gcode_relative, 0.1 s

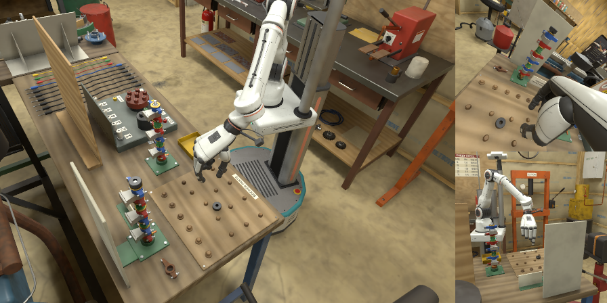R 501 439 143, 0 3 -100, 100 5 0, 24, tips 21 35 176, 21 97 178, 9 62 106, -14 57 94, -31 56 85. Base. Camera 755 1105 983, -30 -64 -71, -93 35 8

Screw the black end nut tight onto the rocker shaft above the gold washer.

G91 G1 X-4.2 Y6.9 Z-15.1 A-0.3 B0.2 C0.9 S23.4
